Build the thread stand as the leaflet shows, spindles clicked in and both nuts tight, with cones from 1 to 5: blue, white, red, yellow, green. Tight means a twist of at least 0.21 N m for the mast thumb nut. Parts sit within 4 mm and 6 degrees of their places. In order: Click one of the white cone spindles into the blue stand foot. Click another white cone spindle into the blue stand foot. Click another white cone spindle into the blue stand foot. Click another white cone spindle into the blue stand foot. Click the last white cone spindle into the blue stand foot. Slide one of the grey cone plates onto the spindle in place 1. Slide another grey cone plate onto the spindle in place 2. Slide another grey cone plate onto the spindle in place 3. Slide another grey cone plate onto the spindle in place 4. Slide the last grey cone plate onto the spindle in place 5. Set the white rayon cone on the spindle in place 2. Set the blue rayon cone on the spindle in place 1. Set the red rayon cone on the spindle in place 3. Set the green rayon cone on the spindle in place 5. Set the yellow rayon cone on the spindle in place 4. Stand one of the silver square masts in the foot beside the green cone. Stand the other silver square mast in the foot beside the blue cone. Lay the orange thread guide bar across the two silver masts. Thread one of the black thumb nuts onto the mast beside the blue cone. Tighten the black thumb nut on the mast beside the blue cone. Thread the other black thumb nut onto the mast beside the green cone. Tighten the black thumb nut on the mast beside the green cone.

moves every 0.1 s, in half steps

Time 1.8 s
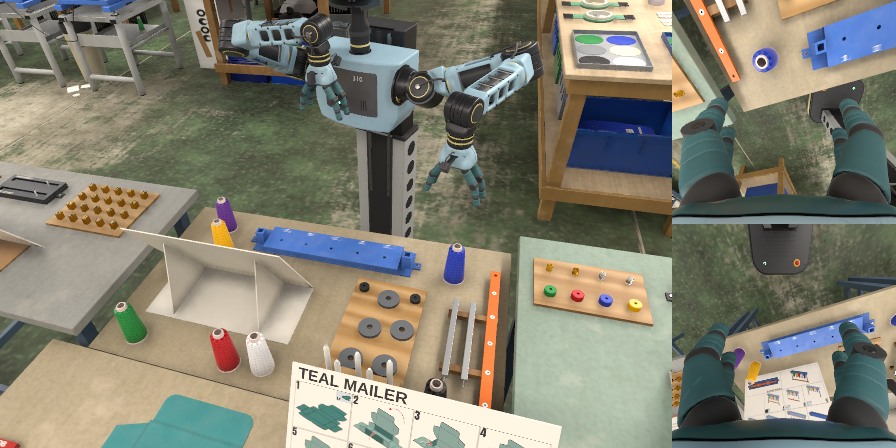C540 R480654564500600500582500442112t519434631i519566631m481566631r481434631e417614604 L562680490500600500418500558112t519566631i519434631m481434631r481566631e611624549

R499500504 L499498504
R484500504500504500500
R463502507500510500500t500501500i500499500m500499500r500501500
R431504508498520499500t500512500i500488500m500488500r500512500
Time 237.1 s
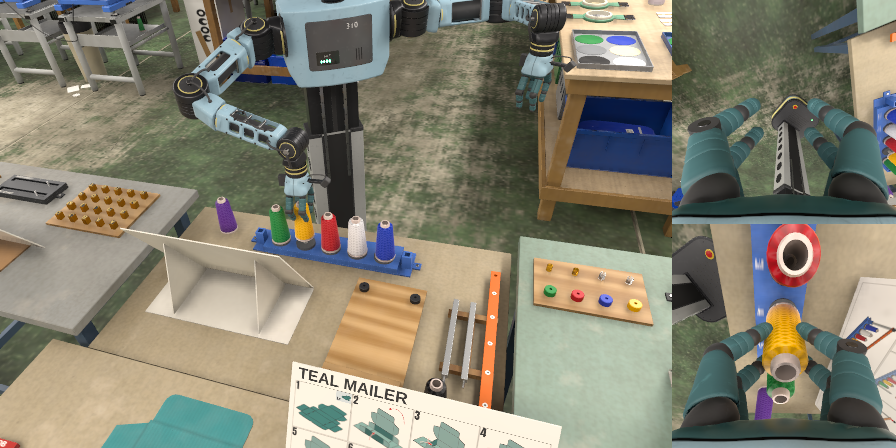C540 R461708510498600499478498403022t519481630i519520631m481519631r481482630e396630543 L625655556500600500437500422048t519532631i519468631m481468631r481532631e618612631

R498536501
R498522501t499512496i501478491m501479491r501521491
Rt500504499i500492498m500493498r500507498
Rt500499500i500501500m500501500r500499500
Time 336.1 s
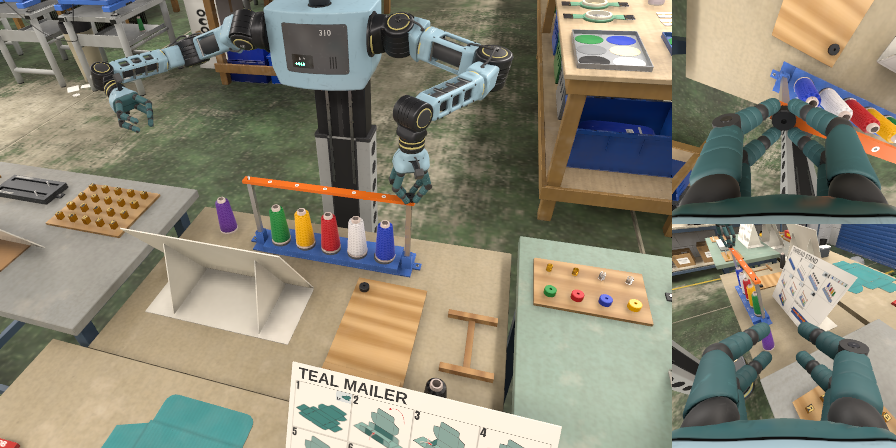C540 R345657567564540435429500430028t518478631i519522631m481522631r481478631e369637652 L534679487500600500402500482006t518511631i519489631m481489631r481512631e589623540

Lt500495500i500505500m500505500r500496500
L502500501500486500500t500500499i500505500m500499500r500501500
Lt500498499i500503499m500503499r500497499
Lt500495497i500508496m500508496r500493497
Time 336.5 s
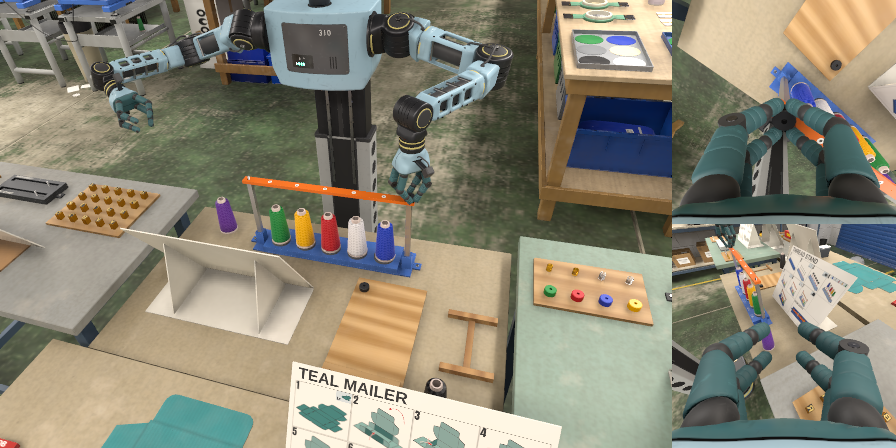C540 R345657567564540435429500430028t518478631i519522631m481522631r481478631e369637652 L534679487500600500407500464001t518509631i519492632m481490631r481510631e589622540

Lt500490496i500513493m500514493r500486494
L501498502t500484492i500523486m500523487r500477487
L501498502t500480489i500529480m500529481r500471481
L501502502500502500500t500481488i500529479m500528481r500472481
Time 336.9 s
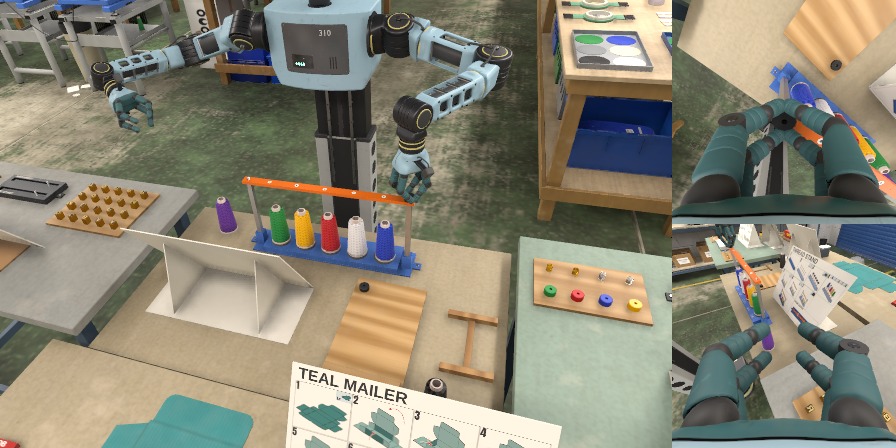C540 R345657567564540435429500430028t518478631i519522631m481522631r481478631e369637652 L534679487500600500407500464000t519506630i519495630m481497628r481503628e589622540

L501506502500510500500t500480488i500530478m500527481r500475482
L501508502500544500500t499480487i500529477m500531477r500472479
L501508502500582500500i500529478
L502506501500602500500
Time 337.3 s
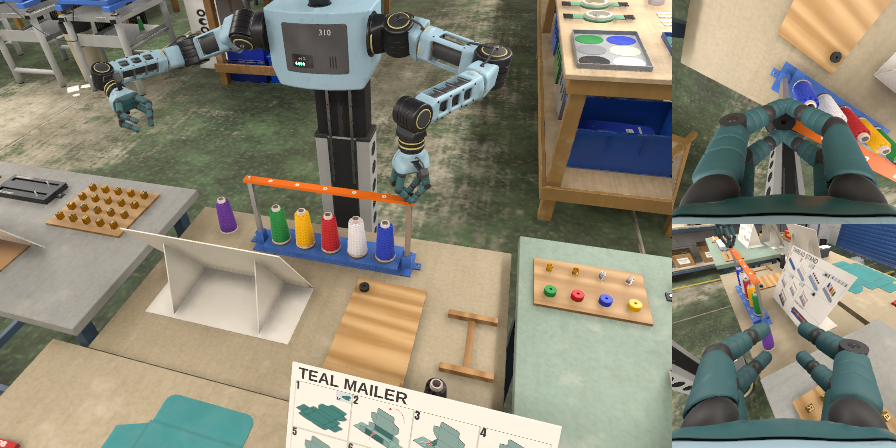C540 R345657567564540435429500430028t518478631i519522631m481522631r481478631e369637652 L534679487500600500401500485000t520504629i519496629m481496629r481503628e589622539

L502506501499602502500i500531477
L504506501500596500500i500532476
L506504502500594500500t499483489
L504504501500592500500i500533475
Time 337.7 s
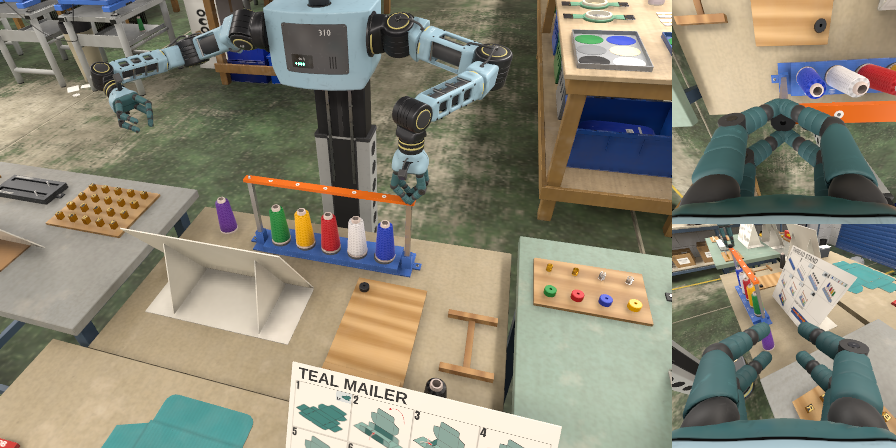C540 R345657567564540435429500430028t518478631i519522631m481522631r481478631e369637652 L534679487500600500409500542000t520500627i519494630m481498629r481505629e589622540

L504504501500592500500i500534474m500528478
L502504501500592500500
L502500501500496500500r500467477
Lt498486491i500537473m500523481r500464474
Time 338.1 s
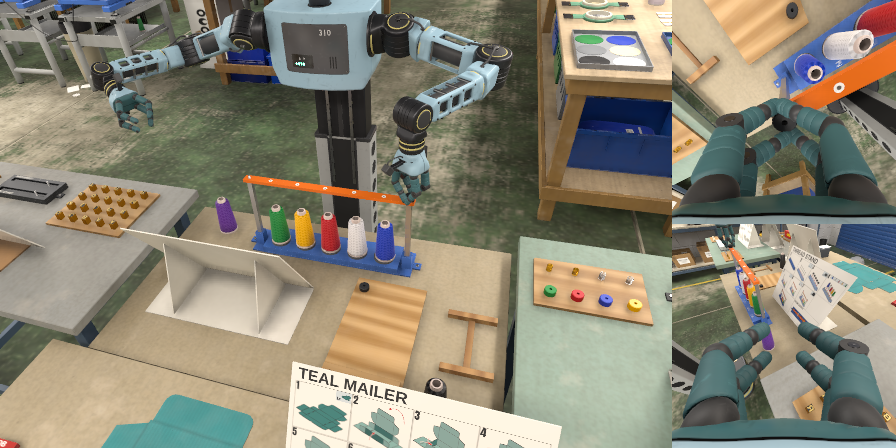C540 R345657567564540435429500430028t518478631i519522631m481522631r481478631e369637652 L534680487500600499434501575000t521498626i519491631m481504625r481510632e589622540

Lm500522483
L501500502500492500500
hold
hold
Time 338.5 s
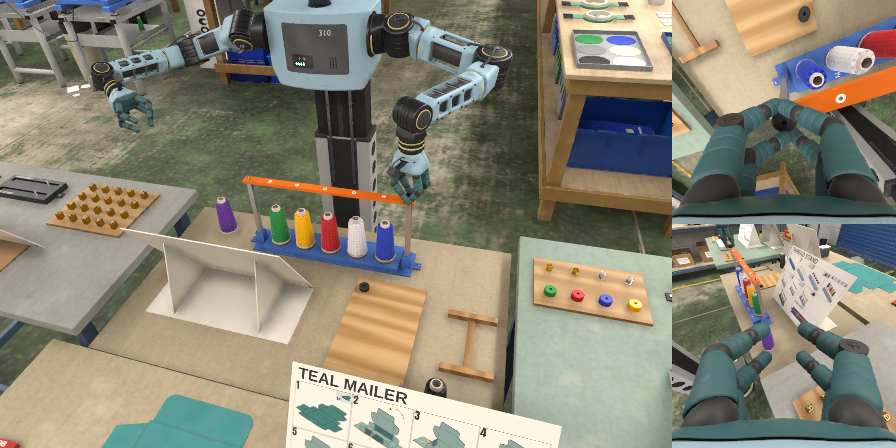C540 R345657567564540435429500430028t518478631i519522631m481522631r481478631e369637652 L534679487500600500422501563000t520499626i519492631m481503626r481510632e589622540

Lt499490494i500530479m500516488r500469479
Lt499508502i500509493m500496500r500490493
Lt499521504i500486499m500475505r500512499
Lt499526505i500478501m500470506r500518500
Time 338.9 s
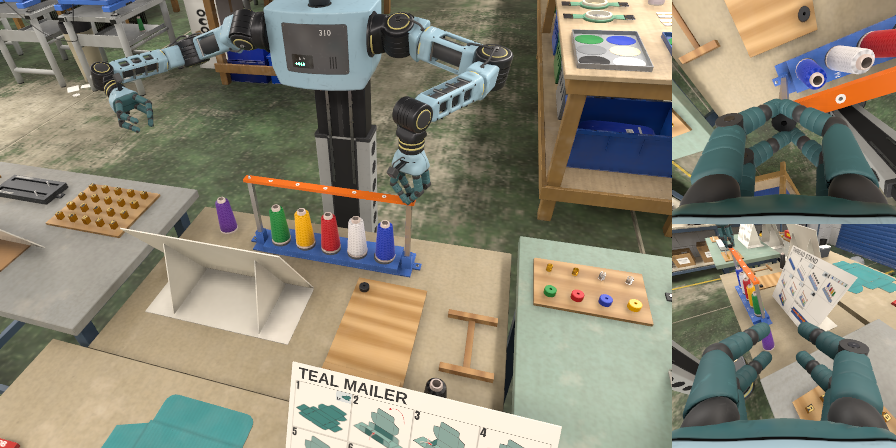C540 R345657567564540435429500430028t518478631i519522631m481522631r481478631e369637652 L534680487500600500422500563000t519505627i519492629m481501625r481512631e589622540

L502490501t499525504i500478502m500469507
L504478499t500513502i500483501m500471505
L502464501499496502500t500505500i500494500m500488501
L499454502502490501500t500497500i500502500m500503500r500497500
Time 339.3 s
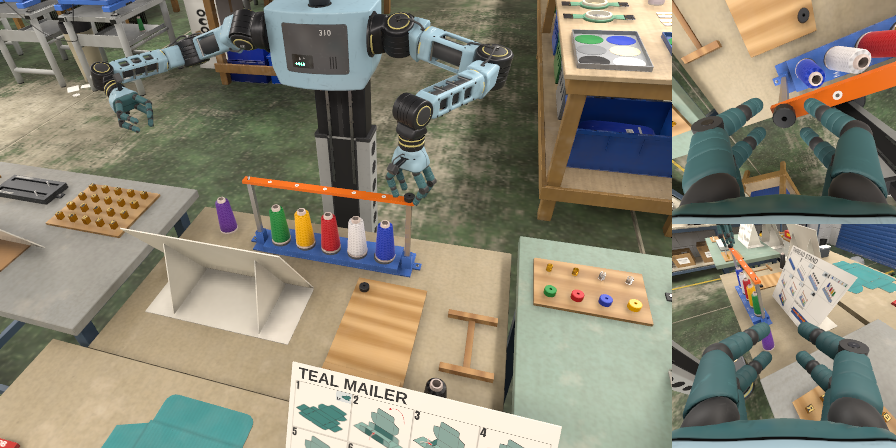C540 R345657567564540435429500430028t518478631i519522631m481522631r481478631e369637652 L534677487500600500422500563043t519529631i519470631m481469631r481527631e589622540

L495456503502480501500t500494500i500508500r500494500
L491466502500470500500i500505500m500506500
L489480501500460500500t500495500i500505500m500506500r500495500
L488490499500454500500t500498500i500501500m500502500r500498500
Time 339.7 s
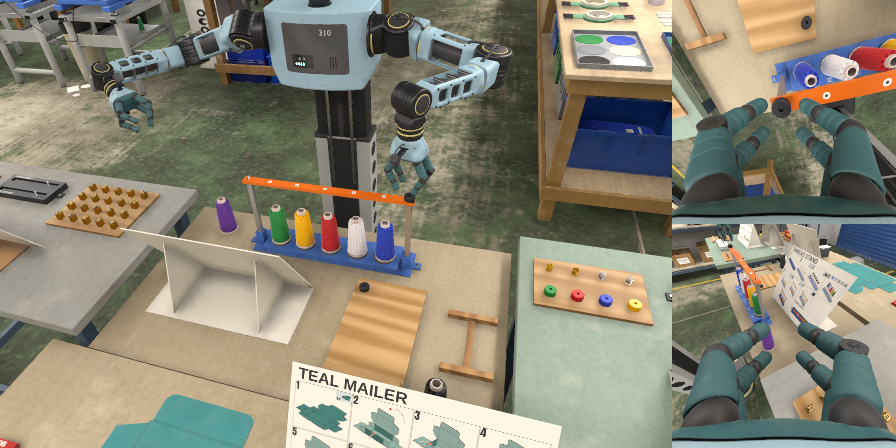C540 R345657567564540435429500430028t518478631i519522631m481522631r481478631e369637652 L532670487500600500413500550031t519523631i519476631m481476631r481522631e588621539

L488494499500452500500t500493498i500510497m500510497r500490497
L488496499500452500500t500498499i500502499m500502499r500498499
L486496498500452500500t500494498i500508498m500509497r500491497
L486498496500452500500t500502501i500499501m500499501r500503501
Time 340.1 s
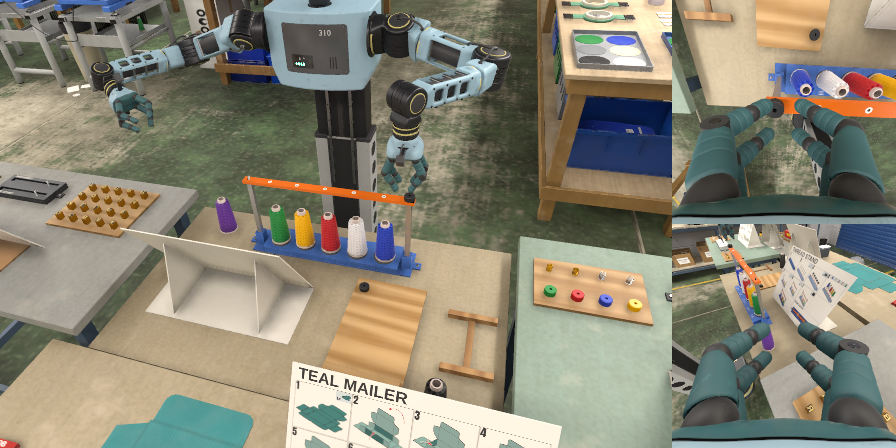C540 R345657567564540435429500430028t518478631i519522631m481522631r481478631e369637652 L530669486500600500403500523021t519518630i519481630m481482630r481516630e587622537

L487500494500452500500m500498501
L487500494499452502500
L487502494499452502500r500503501
L488502492500452500500
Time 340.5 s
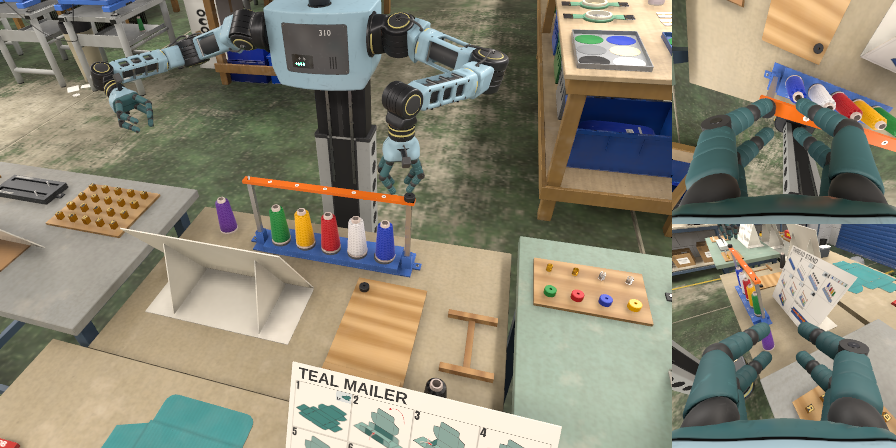C540 R345657567564540435429500430028t518478631i519522631m481522631r481478631e369637652 L527670485500600500400500494023t519520631i519480631m481480631r481519631e585623535

L486504492500452500500
L484506490500452500500
L485508488500452500500
L485510486500452500500e481504485
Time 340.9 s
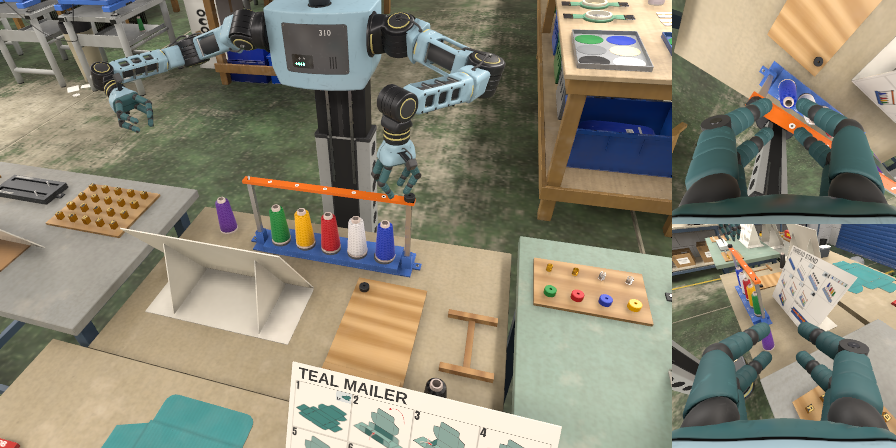C540 R345657567564540435429500430028t518478631i519522631m481522631r481478631e369637652 L524671483500600501406500465024t519520631i519480631m481480631r481520631e582624533

L486514484498452499500e481502485
L484516481498452499500
L483520479498452499500
L482524476499452502500
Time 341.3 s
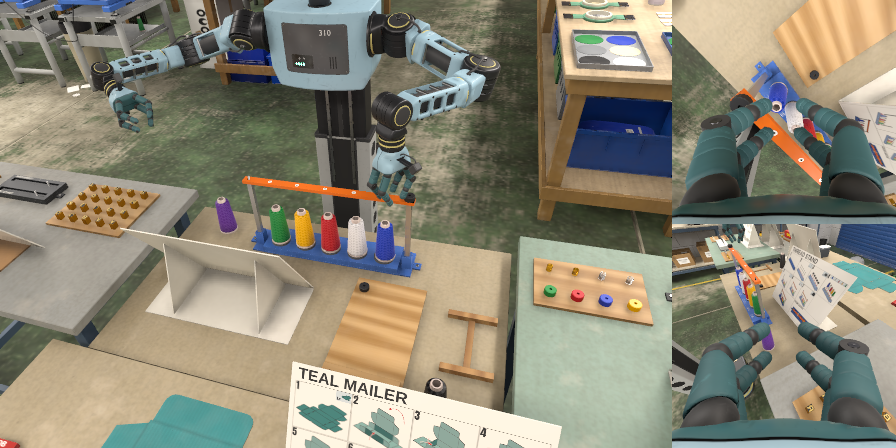C540 R345657567564540435429500430028t518478631i519522631m481522631r481478631e369637652 L521673479500600500420500440024t519520631i519480631m481480631r481520631e578625530

L482530474499452502500
L483534473500452500500
L481542470500452500500
L480546468498452499500
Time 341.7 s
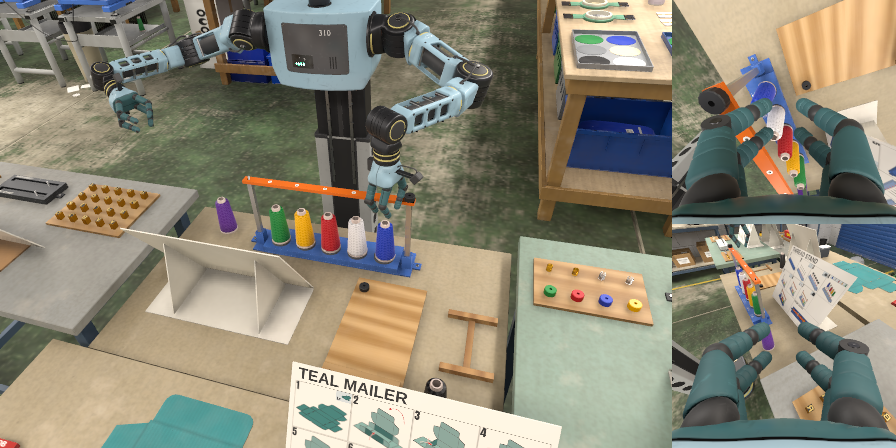C540 R345657567564540435429500430028t518478631i519522631m481522631r481478631e369637652 L518679474500600501441501419024t519520631i519480631m481480631r481520631e573628527

L478554467498452499500
L480562468498452499500
L477568471498452501500
L478572473498452501500
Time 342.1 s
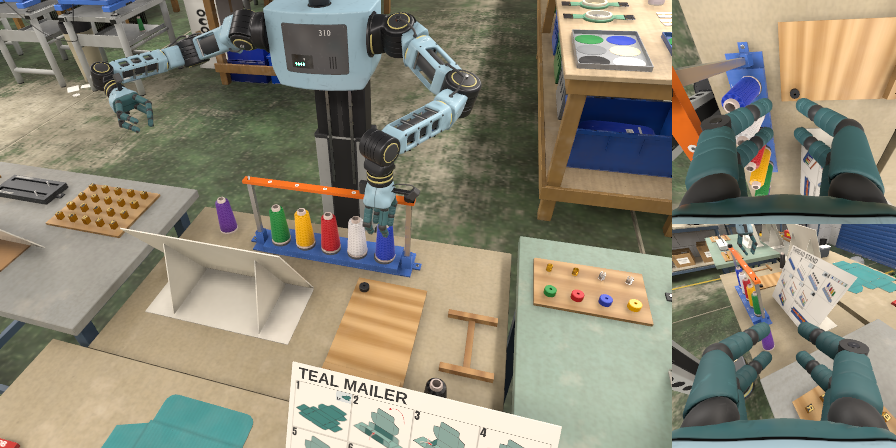C540 R345657567564540435429500430028t518478631i519522631m481522631r481478631e369637652 L513690468500600501467501406024t519520631i519480631m481480631r481520631e566632524

L477574479498452499500
L478576484498452499500
L476574489498452499500
L477574494498452501500
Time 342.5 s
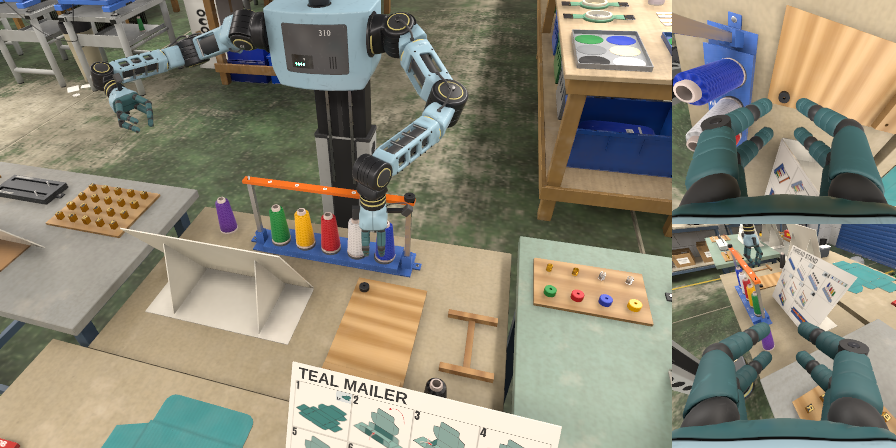C540 R345657567564540435429500430028t518478631i519522631m481522631r481478631e369637652 L509703465500600501495501400024t519520631i519480631m481480631r481520631e558637523

L478570498498452501500
L478570504498452501500
L479566507498454499500
L480562511498456499500
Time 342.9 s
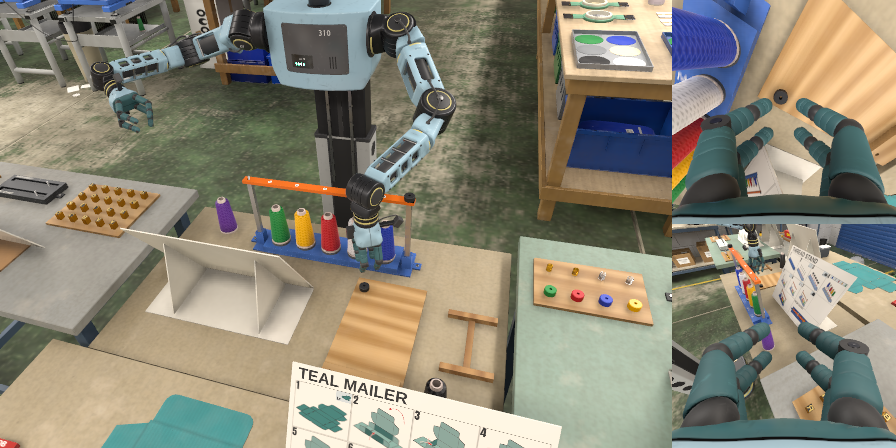C540 R345657567564540435429500430028t518478631i519522631m481522631r481478631e369637652 L505715465500600500524500403024t519520631i519480631m481480631r481520631e552642523

L485556510500464500500
L490552508499474502500
L497544505
L499536504498494499500
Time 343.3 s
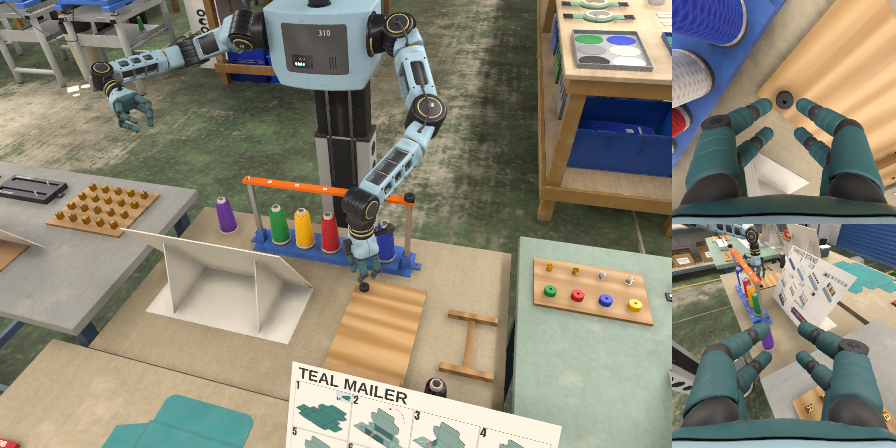C540 R345657567564540435429500430028t518478631i519522631m481522631r481478631e369637652 L502724466500600501541501409024t519520631i519480631m481480631r481520631e547646524

L501524502
hold
hold
hold
hold
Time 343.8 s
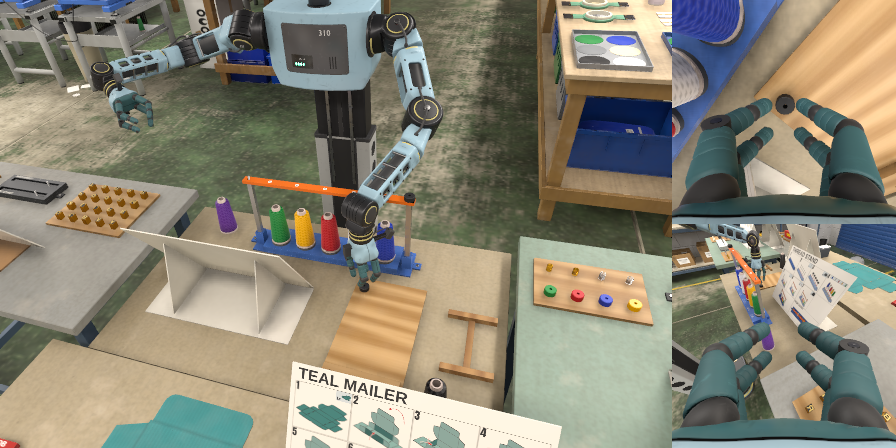C540 R345657567564540435429500430028t518478631i519522631m481522631r481478631e369637652 L502728466500600500542500409024t519520631i519480631m481480631r481520631e545647524

hold
hold
L504498501
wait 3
L504512501
L504526499499500502500
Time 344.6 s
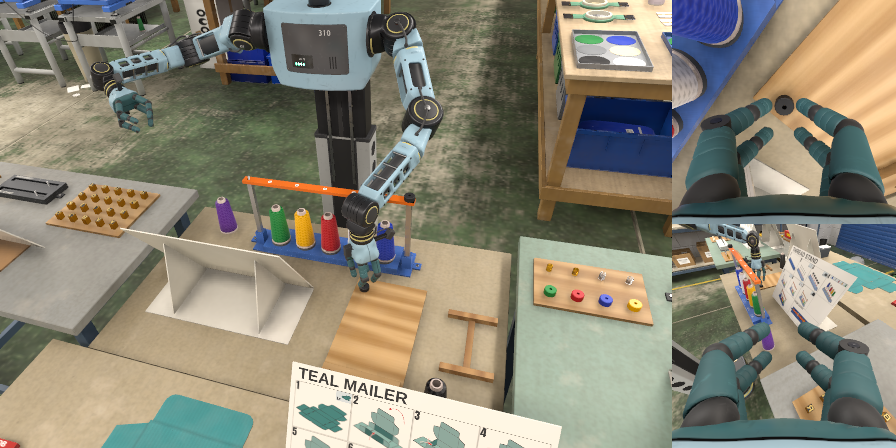C540 R345657567564540435429500430028t518478631i519522631m481522631r481478631e369637652 L502729466500600500542500409024t519520631i519480631m481480631r481520631e545647524

L504540501
L502544501
L501540502
L501530502t500495500i500504500m500504500r500495500
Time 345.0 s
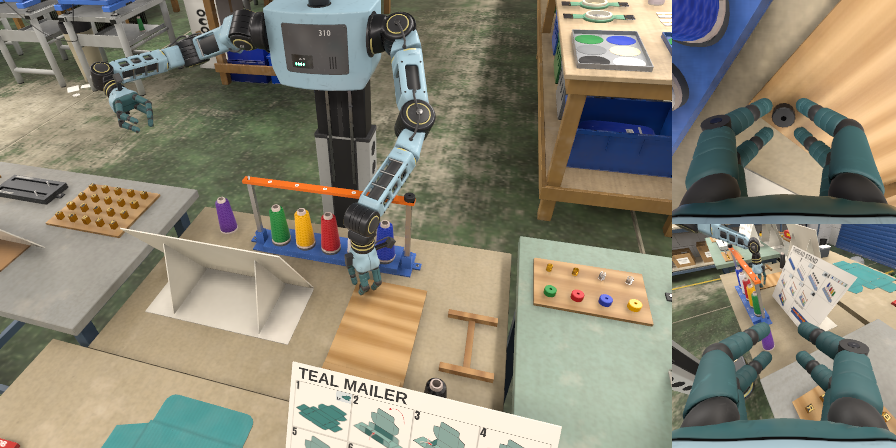C540 R345657567564540435429500430028t518478631i519522631m481522631r481478631e369637652 L502736466500600500542500409024t519520631i519480631m481480631r481520631e541649525

hold
L502506501t500495500m500504500r500495500
Lt500495500i500504500m500504500r500495500
Lt500495500i500504500m500504500r500495500
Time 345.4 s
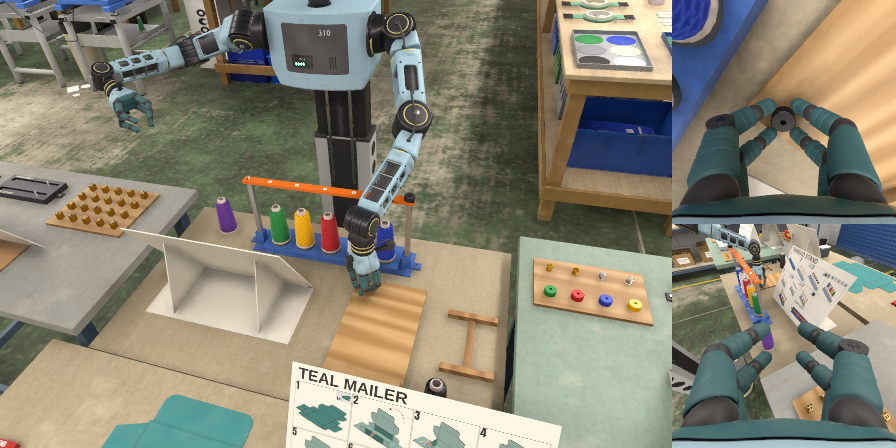C540 R345657567564540435429500430028t518478631i519522631m481522631r481478631e369637652 L503737466500600500542500409013t519514631i519485631m481485631r481514631e539650525

Lt500494500i500504500m500504500r500495500
Lt500494500i500504501m500504501r500495500
Lt500494500i500504501m500504501r500495500
Lt500494499i500504500m500505500r500495500
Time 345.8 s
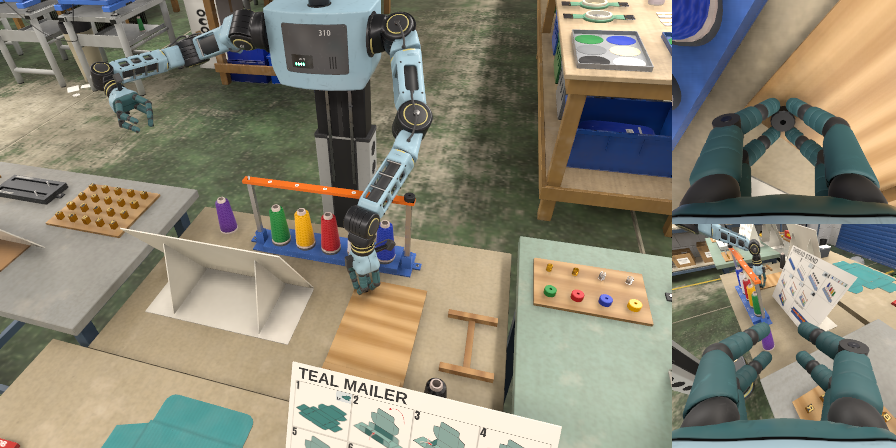C540 R345657567564540435429500430028t518478631i519522631m481522631r481478631e369637652 L503737465500600500542500409005t519509632i519488632m481489632r481509631e539650525

Lt500496499i500500499m500506500r500495500
Lt500499499i500500499m500507499
Lt500495498i500507498m500506497r500494497
Lt500494497i500510497m500507496r500493496
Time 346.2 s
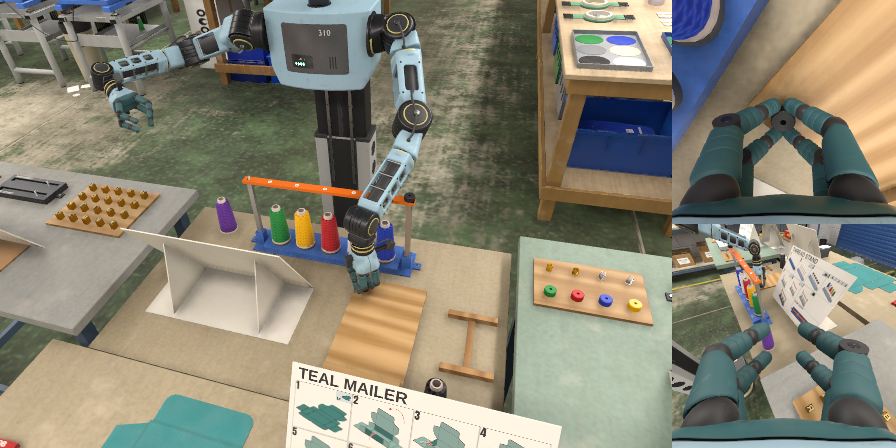C540 R345657567564540435429500430028t518478631i519522631m481522631r481478631e369637652 L502737466500600500541500409000t519506631i519490631m481492632r481506631e539650525

hold
Lt499496498
Li500506498
hold
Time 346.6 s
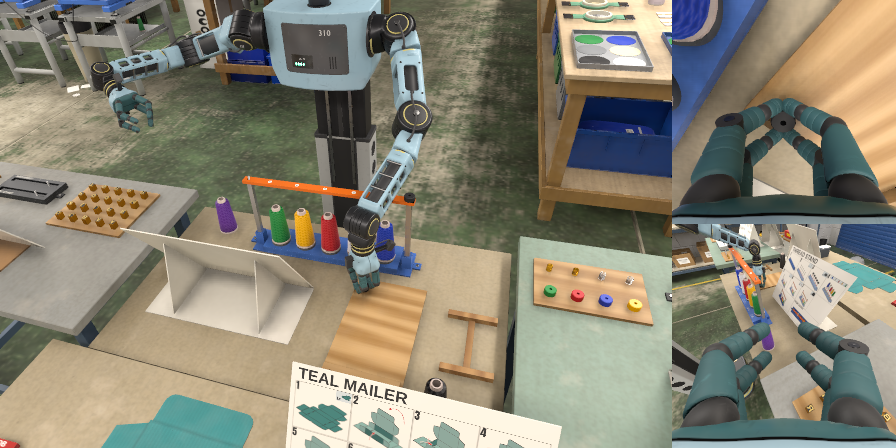C540 R345657567564540435429500430028t518478631i519522631m481522631r481478631e369637652 L502737466500600500542500409000t519505630i519492631m481492631r481505631e539650525

hold
L503486503
L501470502
L493448504500502500500
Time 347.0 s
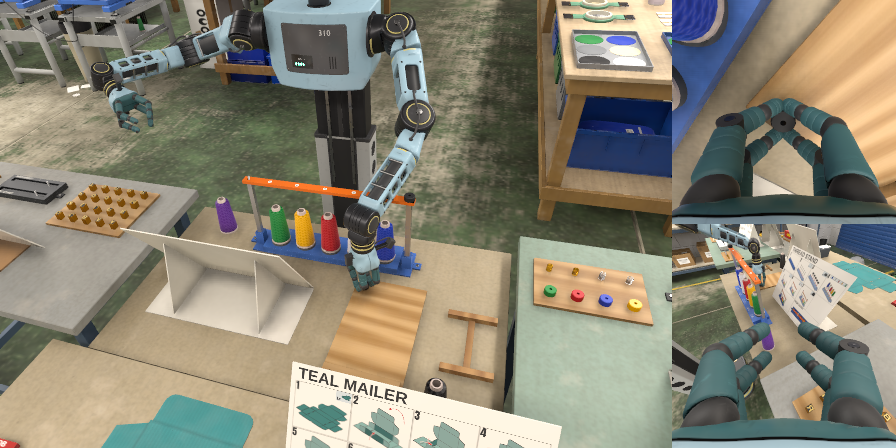C540 R345657567564540435429500430028t518478631i519522631m481522631r481478631e369637652 L502734466500600500542500409000t519505630i519492631m481492631r481505631e541650525

L479434509500506500500
L458422518500512500500
L439416525502518501500
L421414531502522501500
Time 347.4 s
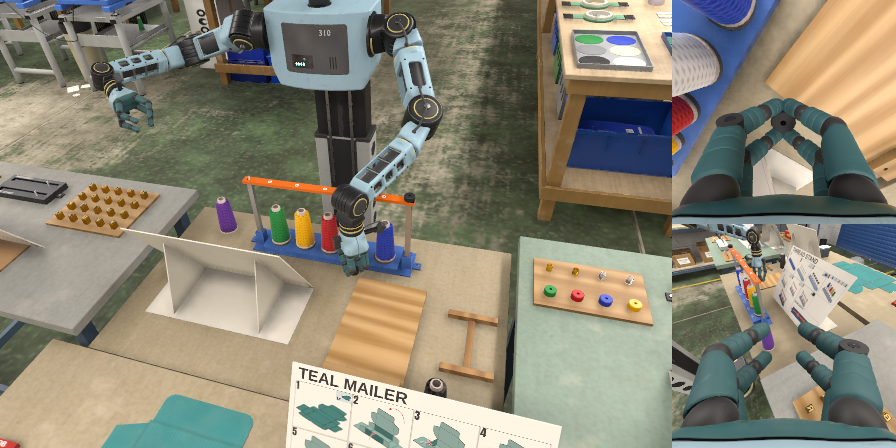C540 R345657567564540435429500430028t518478631i519522631m481522631r481478631e369637652 L494721469500600499535500406000t519505630i519492631m481492631r481505631e545646524

L414414535502524501500
L410416540500526500500
L411416546500526500500
L414420551502526501500
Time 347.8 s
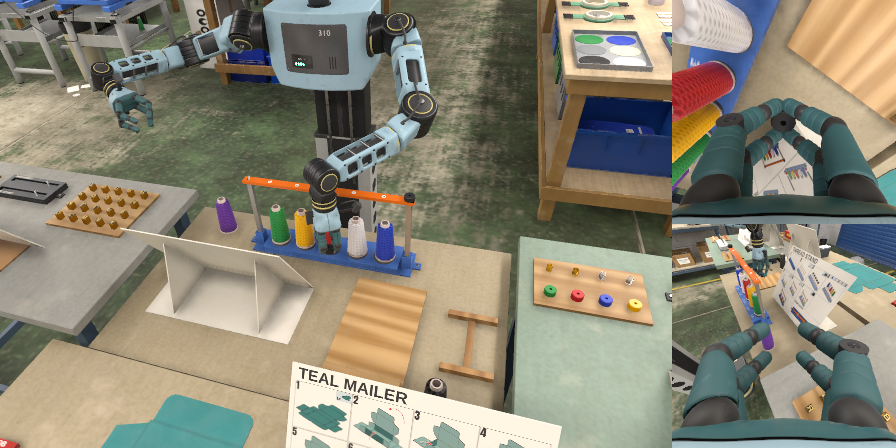C540 R344657567564540435429500430028t518478631i519522631m481522631r481478631e369637652 L479707475500600499520499402000t519505630i519492631m481492631r481505631e541642521

L413420553502526501500
L413422555502526501500
L413424560502526501500
L414426564500526500500
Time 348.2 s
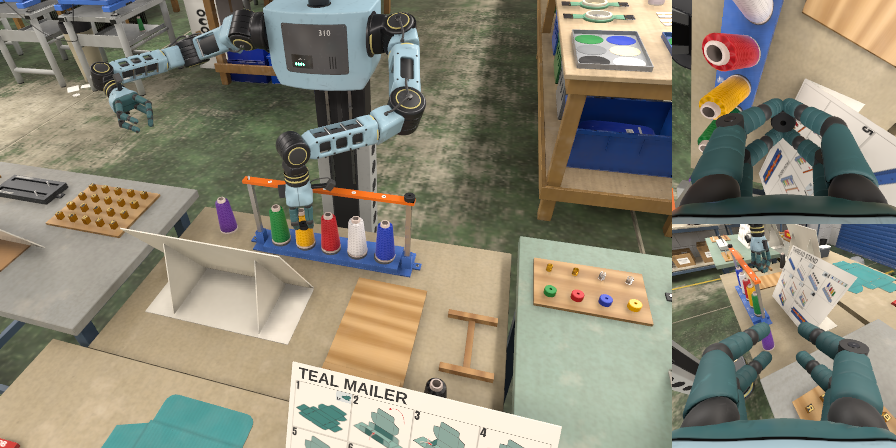C540 R345657567564540435429500430028t518478631i519522631m481522631r481478631e369637652 L463693485500600500505500400000t519505630i519492631m481492631r481505631e533638519

L416428566500528500500
L417432571500528500500
L418434575502528501500
L419436578502526501500
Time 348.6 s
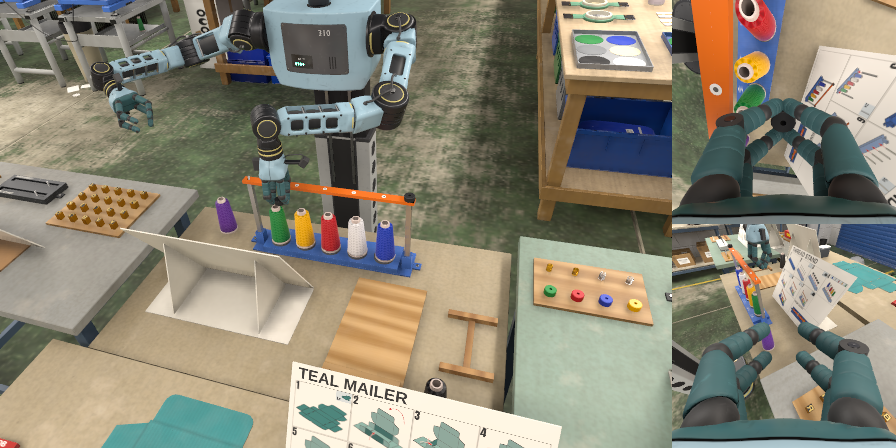C540 R345657567564540435429500430028t518478631i519522631m481522631r481478631e369637652 L448682497500600500488500401000t519505630i519492631m481492631r481505631e523634519

L420440582502526501500
L421444584500524500500
L425450587500524500500
L431462585499522502500
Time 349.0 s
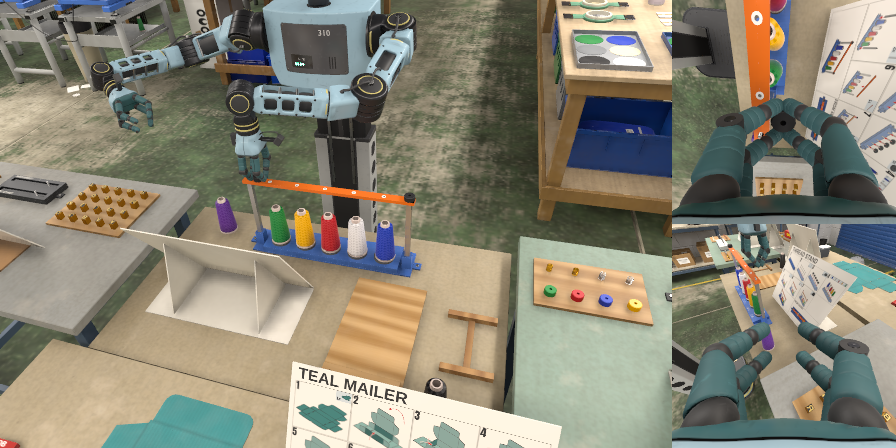C540 R344657567564540435429500430028t518478631i519522631m481522631r481478631e369637652 L434672511500600500474500404000t519505630i519492631m481492631r481505631e511629522

L442476577499520502500
L460494557
L476510537502508501500
L491518518
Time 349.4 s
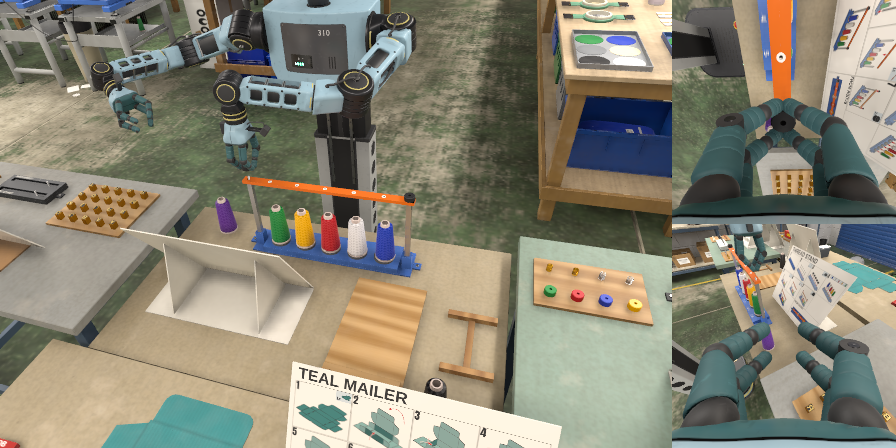C540 R344657567564540435429500430028t518478631i519522631m481522631r481478631e369637652 L427672520500600500466500406000t519505630i519492631m481492631r481505631e503627525

L500520508
L503514503
hold
hold
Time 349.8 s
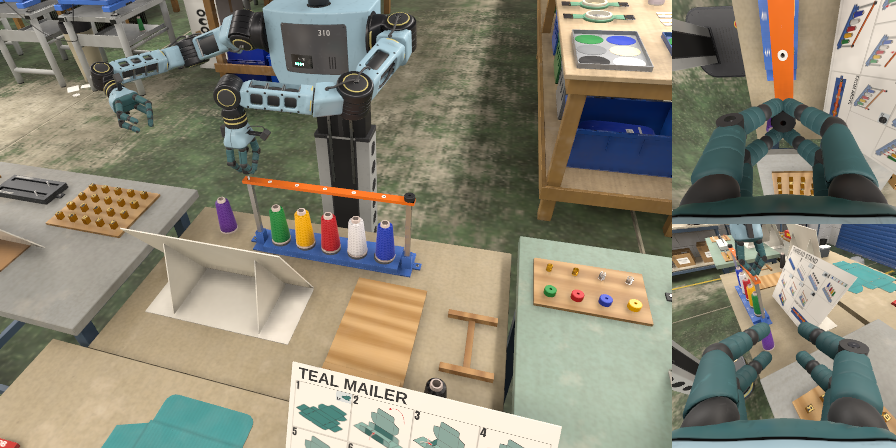C540 R345657567564540435429500430028t518478631i519522631m481522631r481478631e369637652 L426674521500600501466501406000t519505630i519492631m481492631r481505631e503629526

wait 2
L501502502
L501504502
L501506502
L502508501
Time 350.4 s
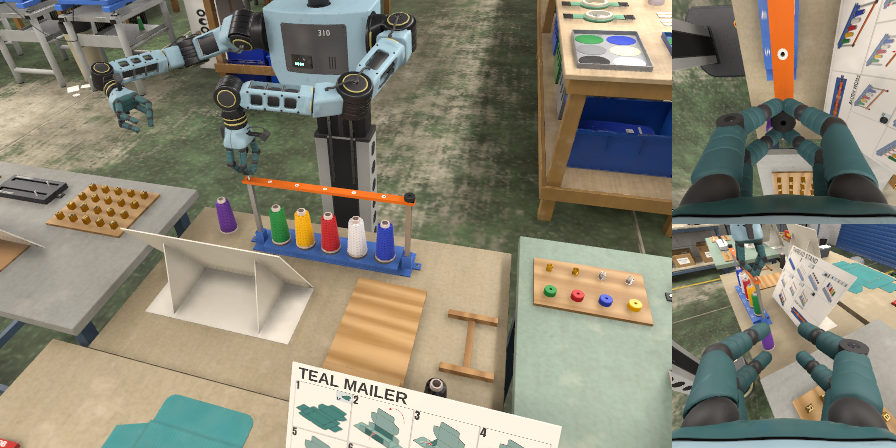C540 R345657567564540435429500430028t518478631i519522631m481522631r481478631e369637652 L426675521500600501466501406000t519505630i519492631m481492631r481505631e503629526

L502508501
L504510501
L503508503
L504508501
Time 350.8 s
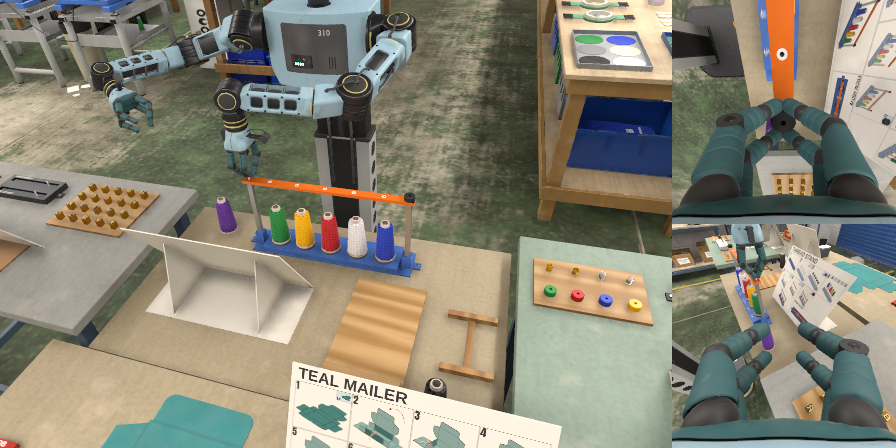C540 R345657567564540435429500430028t518478631i519522631m481522631r481478631e369637652 L426676521500600501466501406000t519505630i519492631m481492631r481505631e503630526

L504508501
L504508501
L503508503
L501508502
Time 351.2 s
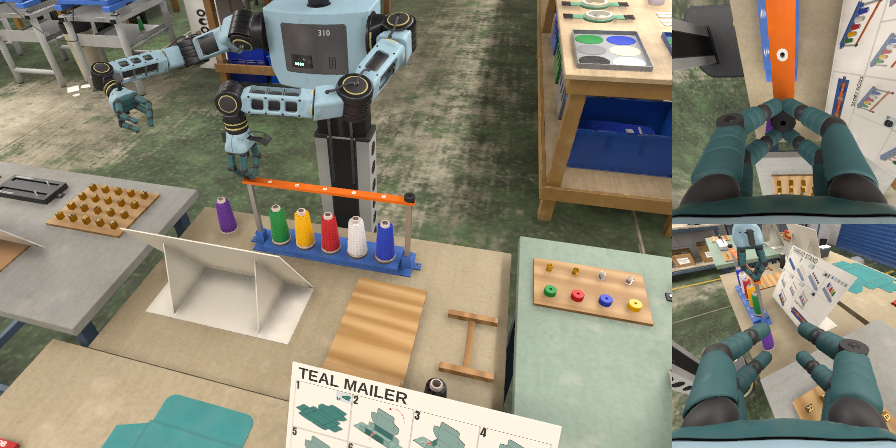C540 R345657567564540435429500430028t518478631i519522631m481522631r481478631e369637652 L426678521500600501466501406000t519505630i519492631m481492631r481505631e503630526

hold
hold
L504500501
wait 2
L504500501498546499500t500494498i500509496m500510496r500490496
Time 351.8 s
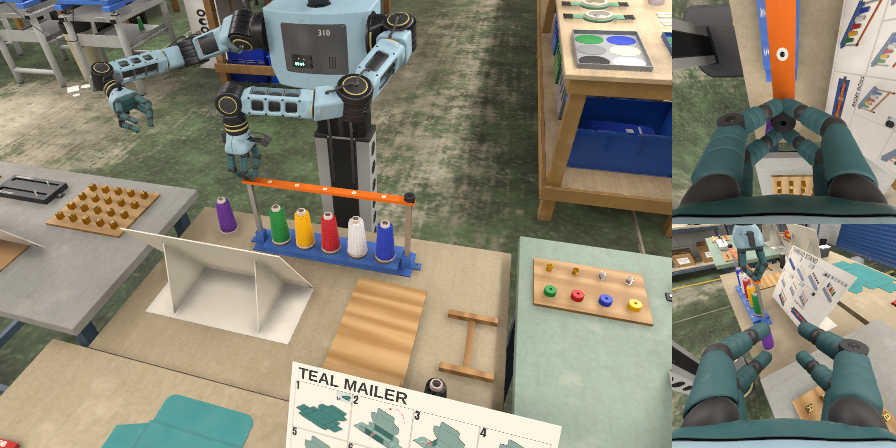C540 R344657567564540435429500430028t518478631i519522631m481522631r481478631e369637652 L426679521500600501466501406000t519505630i519493630m481492631r481505630e503631526

L504500501498592501500t500493497i500511495m500512495r500488495
L504500501499628502500r500488494
L502500501500636500500
L502500501500638500500t499495498i500510495m500512495e494490500
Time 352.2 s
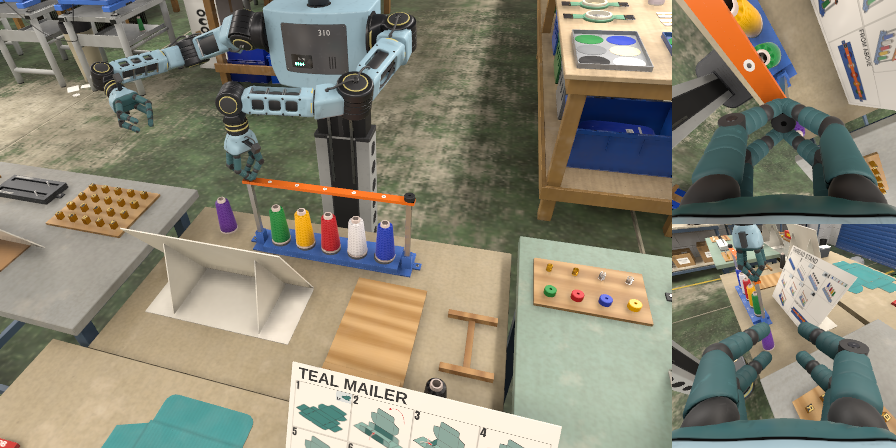C540 R345657567564540435429500430028t518478631i519522631m481522631r481478631e369637652 L426679521500600500417500444000t519502629i519495630m481493630r481505631e503628525

L502500501500638500500
L503500503500640500500
L504498501499640502500
L504498501499638502500
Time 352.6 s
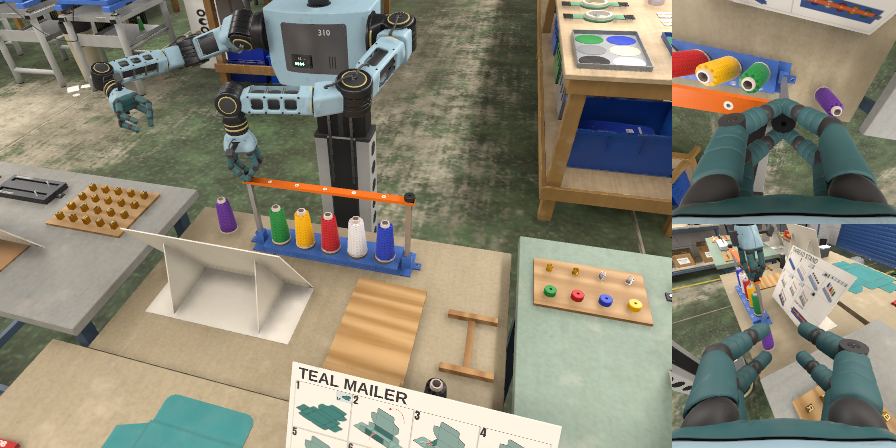C540 R345657567564540435429500430028t518478631i519522631m481522631r481478631e369637652 L426679521500600500403500524000t519501629i519495630m481493631r481505631e503627525

L502500501499638502500
L502500501498638501500
L502498501498640501500
L504498501500640500500
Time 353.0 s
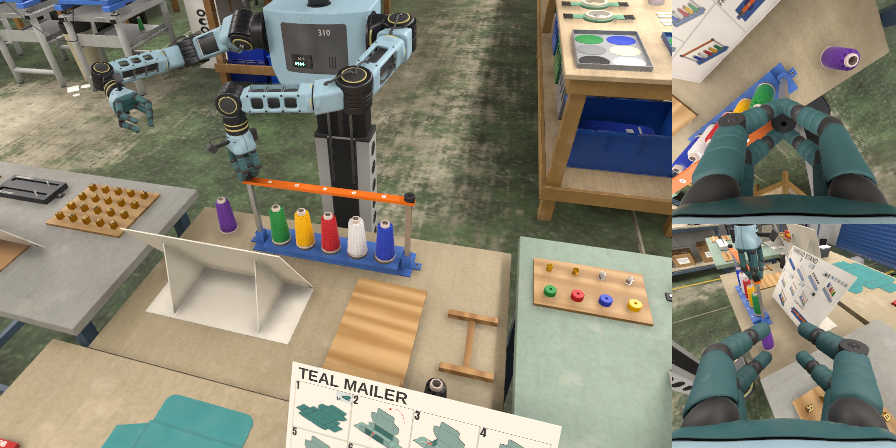C540 R345657567564540435429500430028t518478631i519522631m481522631r481478631e369637652 L426679521500600500452500588000t519501629i519495630m481493631r481505631e503624524

L504498501500638500500e496496501
L502498501500638500500
L502498501499638502500
L503498503499640502500
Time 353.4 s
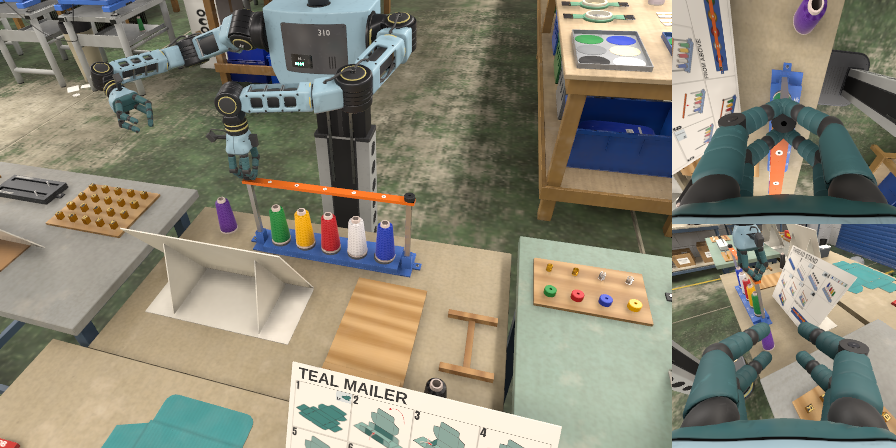C540 R345657567564540435429500430028t518478631i519522631m481522631r481478631e369637652 L426679521500600500532500595000t519501629i519495630m481493631r481505631e503623524

L503500503500640500500
L503498503500640500500
L502498501500630500500m500512494
L504496501500592500500t499500499i500505497m500507496r500493496
